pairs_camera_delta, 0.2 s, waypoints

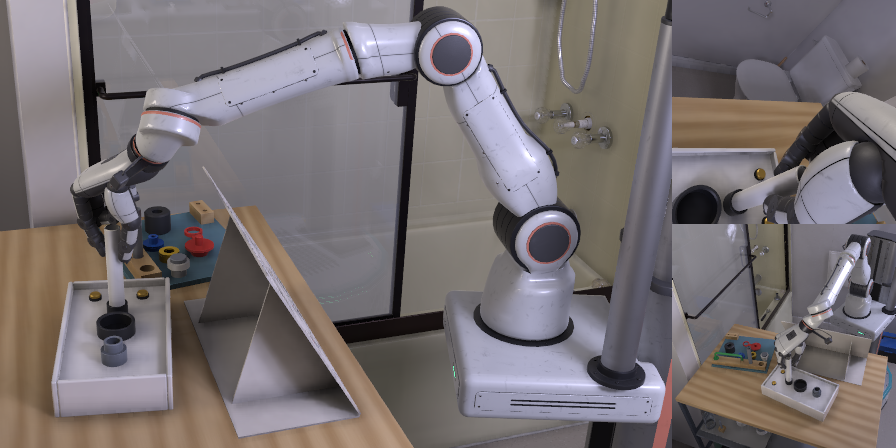R -366 40 1576, 0 85 52, -88 -25 41, 9, tips 20 45 176, 23 85 178, 9 64 88, -15 61 80, -31 59 72. Base. Camera 886, 4 -91 -42

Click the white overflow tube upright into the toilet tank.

position x=+0 y=+0 z=+0 rotation rx=-0.1 ry=+0.2 rz=+0.0 grip=-1 thumb thumb_x=+0 thumb_y=-1 thumb_z=+0 index index_x=+0 index_y=+0 index_z=+0 middle middle_x=+0 middle_y=+0 middle_z=+0 ring ring_x=+0 ring_y=+0 ring_z=+0 little little_x=+1 little_y=-1 little_z=+1 | base forward=+0 left=+0 turn_left=+0.0
